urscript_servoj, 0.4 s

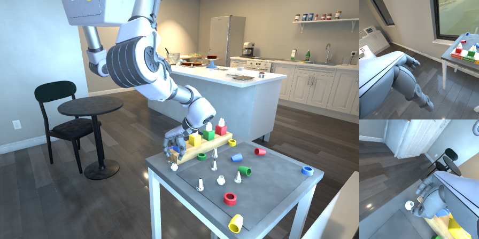R joints -47 21 116 55 -71 -102, 64 -257 920, 0 0 -100, -13 99 0, 35, tips 15 21 125, 23 72 125, 5 72 125, -11 40 66, -27 38 59. L joints 9 12 114 48 -95 -16, 460 194 1146, -18 -26 -95, -77 64 -3, 96, tips 15 12 123, 26 -105 124, 5 -106 125, -16 -106 122, -40 -102 103. Torso joints 713. Base. Camera -470 -720 1347, 72 59 -37, 63 -77 1
servoj([-0.8177, 0.3748, 2.0264, 0.9654, -1.2447, -1.7797]) # right
rq_move(161) # right
set_thumb([0.015, 0.021, 0.125]) # right
set_index([0.023, 0.072, 0.125]) # right
set_middle([0.005, 0.072, 0.125]) # right
set_ring([-0.011, 0.040, 0.066]) # right
set_little([-0.027, 0.038, 0.059]) # right
servoj([0.1647, 0.2094, 1.9933, 0.8461, -1.6553, -0.2847]) # left
rq_move(0) # left
set_thumb([0.015, 0.012, 0.123]) # left
set_index([0.026, -0.105, 0.124]) # left
set_middle([0.005, -0.106, 0.125]) # left
set_ring([-0.016, -0.106, 0.122]) # left
set_little([-0.040, -0.102, 0.103]) # left
set_torso([0.713])
set_base([0.000, 0.000, 0.0000])

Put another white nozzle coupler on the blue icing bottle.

servoj([-0.7459, 0.3195, 1.8794, 0.9535, -1.2343, -1.8733]) # right
rq_move(160) # right
set_thumb([0.015, 0.022, 0.125]) # right
set_ring([-0.011, 0.040, 0.065]) # right
